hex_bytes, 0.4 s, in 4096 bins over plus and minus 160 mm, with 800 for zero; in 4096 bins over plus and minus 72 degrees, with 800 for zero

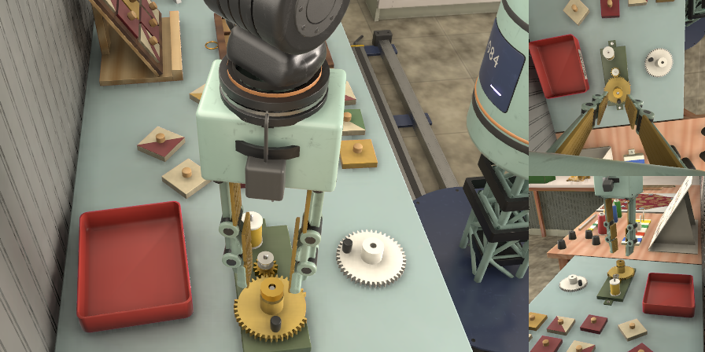R 10 560 424, 0 100 0, 99 0 -13, 44. Camera 673, 0 70 71, 100 -1 0

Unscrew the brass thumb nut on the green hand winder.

81E80A84080080083BC06
